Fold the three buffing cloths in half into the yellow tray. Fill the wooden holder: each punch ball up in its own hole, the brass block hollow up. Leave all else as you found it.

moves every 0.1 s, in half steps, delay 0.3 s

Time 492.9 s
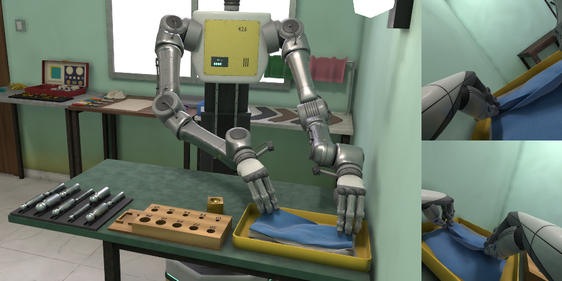C516 R545616495537583458493457410000t517543636i525554636m506554637r489552631e467575602 L586620475489585449517553583000t517459635i526447635m507447636r489449632e595577608

R503504519t502520493 L500502512t502480493
R501502510t502520493 L499498508t502480493
Rt502520493 Lt502480493
Rt502520493 Lt502480493
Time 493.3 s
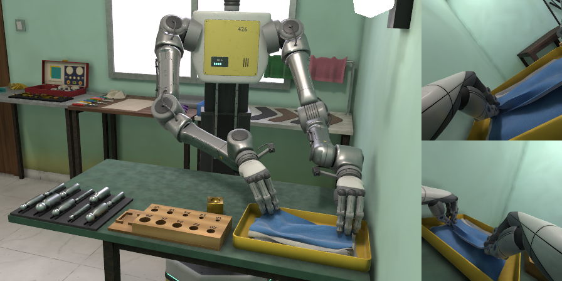C516 R546618500536584459495458410000t517543636i525554636m506554637r489552631e466578604 L587621478489585449517553583000t517459635i526447635m507447636r489449632e596580611

R498496502500500502500t502520493 Lt502480493
Rt502520493 Lt502480493
R500498502500500500500t502520493 Lt502480493
R499498504t502520493 Lt502480493
Rt502520493 Lt502480493
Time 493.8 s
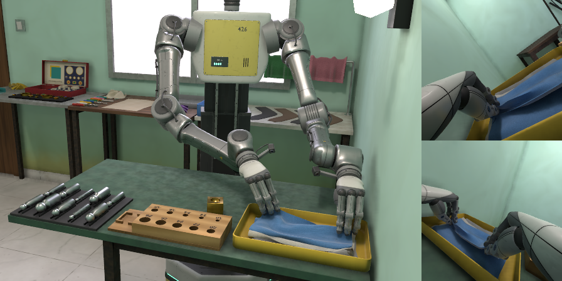C516 R546619500536584459495458410000t517543636i525554636m506554637r489552631e466578605 L587621478489585449517553583000t517459635i526447635m507447636r489449632e596581612

Rt502520493 Lt502480493
R498498502t502520493 Lt502480493
Rt502520493 Lt502480493
R498498500t502520493 Lt502480493
